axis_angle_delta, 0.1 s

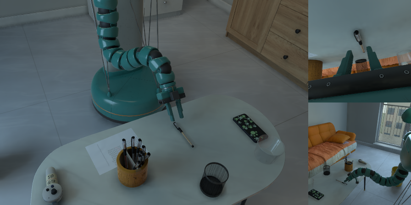R 674 -78 56, 66 0 -75, 1 100 0, 34. Camera 1279 -555 837, -63 37 -68, 47 88 5

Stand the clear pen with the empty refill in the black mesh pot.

position: 0.0 0.3 -0.9; rotation: 0.35 0.63 -0.69 0.2
